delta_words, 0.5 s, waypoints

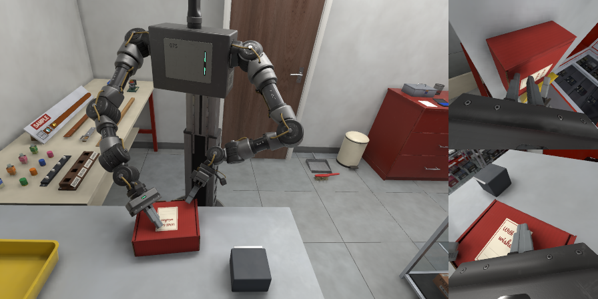R -183 702 580, 62 60 -51, -63 0 -77, 0. L -92 705 710, -47 67 -58, 1 -65 -76, 16. Base. Camera 809, 4 54 84, 100 -7 0

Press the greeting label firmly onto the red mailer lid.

R down 4 near 2 cw 1 open 1 L down 2 tipaway 0 open 1 B500500500
